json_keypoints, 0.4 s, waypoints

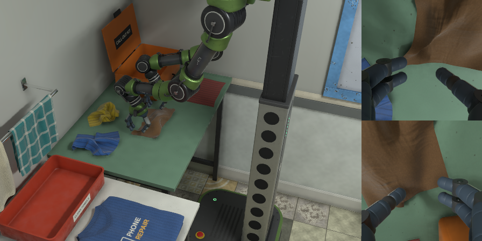R 491 -115 42, 7 0 -100, 100 0 7, 43, tips 0 -30 146, 12 29 147, -12 29 146. L 495 94 43, 8 0 -100, -100 0 -8, 38, tips 0 28 145, 12 -28 146, -12 -27 146. Base. Camera -278 1647 1401, 27 -75 -60, -94 -34 1
{"right": {"points": [482.4, -114.6, 161.9, 460.0, -114.7, 39.9, 522.5, -114.5, 44.5], "thumb": [0.0, -30.3, 145.8], "index": [11.5, 29.4, 146.8], "middle": [-11.5, 29.5, 146.5]}, "left": {"points": [486.2, 94.0, 162.3, 466.2, 93.6, 40.5, 524.3, 93.8, 44.9], "thumb": [0.0, 27.8, 144.7], "index": [11.5, -27.8, 145.8], "middle": [-11.5, -27.2, 145.9]}, "base": [0.0, 0.0, 0.000]}

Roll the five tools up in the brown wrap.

{"right": {"points": [490.6, -113.7, 144.1, 464.7, -114.3, 23.0, 526.3, -114.2, 25.5], "thumb": [0.0, -28.5, 145.8], "index": [11.5, 27.6, 146.8], "middle": [-11.5, 28.5, 147.5]}, "left": {"points": [490.3, 91.3, 144.5, 465.6, 90.9, 23.2, 525.9, 91.1, 26.0], "thumb": [0.0, 29.0, 145.6], "index": [11.5, -28.1, 146.7], "middle": [-11.5, -27.9, 146.9]}, "base": [0.1, 0.0, 0.000]}
